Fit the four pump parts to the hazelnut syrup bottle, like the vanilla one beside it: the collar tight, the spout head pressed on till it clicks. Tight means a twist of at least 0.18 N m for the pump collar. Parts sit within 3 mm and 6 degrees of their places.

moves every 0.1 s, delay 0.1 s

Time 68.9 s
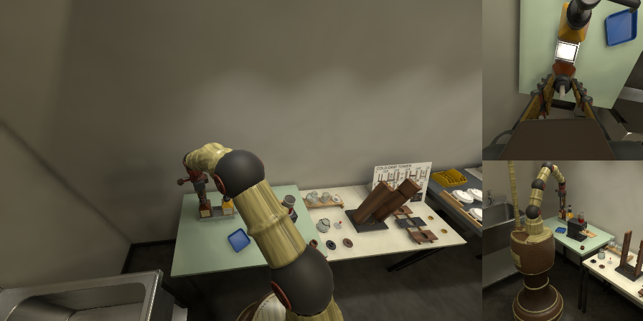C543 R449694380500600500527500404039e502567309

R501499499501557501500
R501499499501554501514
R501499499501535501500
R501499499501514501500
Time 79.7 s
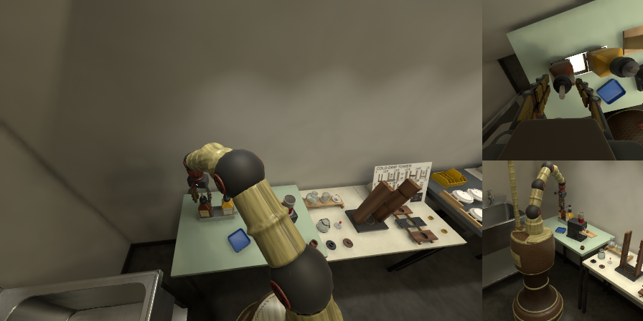C543 R449695380500600500600500498060e502567309

R501488499500465500500
R501477499500486500500
R502461499501497500500
R505452498502499501485
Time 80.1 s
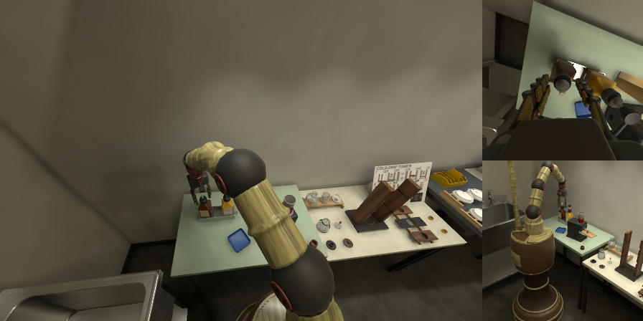C543 R449691380500600500588500548060e503565307

R514450498505496503500
R525455498509492505500
R535464499511489506500
R542474500511486505500
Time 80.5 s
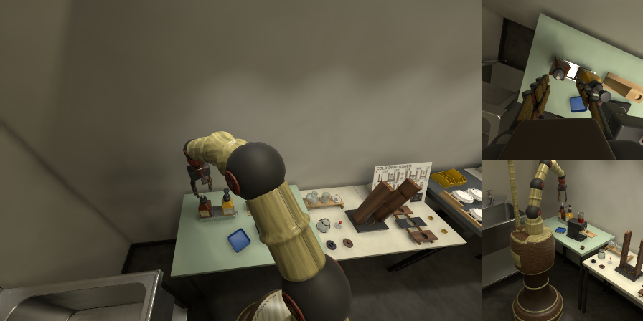C543 R454673380496600507585500553058e511554298

R547485503510484503500
R550492505508482502500
R552499506506481500500
R554502506505481499500
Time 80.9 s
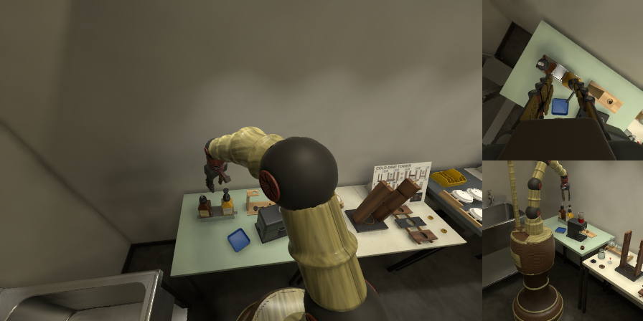C543 R471666382486597519571496570045e524545289

R554506507504481498500
R555509507503481498500
R554512508503480497500
R555514508502480497500
